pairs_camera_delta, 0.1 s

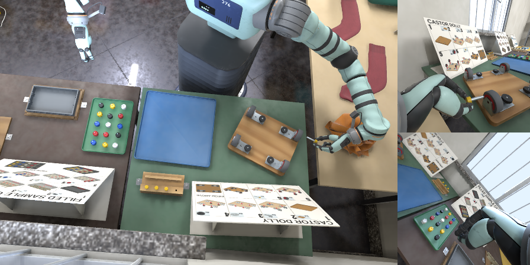R -384 -265 969, -6 48 88, 7 88 -47, 0, tips 9 36 102, 19 38 104, 2 42 106. L 462 37 1072, -67 -10 73, 47 -82 32, 2, tips 13 -29 104, 13 -49 105, 6 -38 53. Base. Camera 1065, 6 -32 -94

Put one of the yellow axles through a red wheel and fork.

R: position x=+0 y=+0 z=+0 thumb thumb_x=+0 thumb_y=+0 thumb_z=+0 index index_x=+0 index_y=-1 index_z=+0 middle middle_x=+1 middle_y=-1 middle_z=-1 | L: position x=-4 y=+1 z=+21 rotation rx=+1.0 ry=-0.7 rz=+0.0 grip=-2 thumb thumb_x=+1 thumb_y=-10 thumb_z=-3 index index_x=+2 index_y=+10 index_z=-4 middle middle_x=+0 middle_y=+0 middle_z=+0 | base forward=+0 left=+0 turn_left=+0.0
